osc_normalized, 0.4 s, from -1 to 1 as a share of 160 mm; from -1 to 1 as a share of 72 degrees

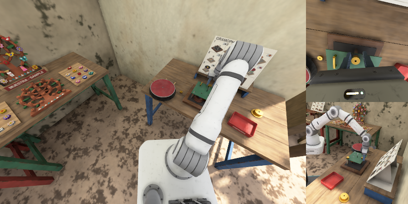R 600 -359 127, 0 0 -100, -38 -92 0, 36. Base. Camera -2 147 740, 58 -2 -81, -4 -100 0

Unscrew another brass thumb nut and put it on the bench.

[-0.175, 0.017, 0.000, 0.000, 0.000, 0.000, 0.36, 0.000, 0.000, 0.000]
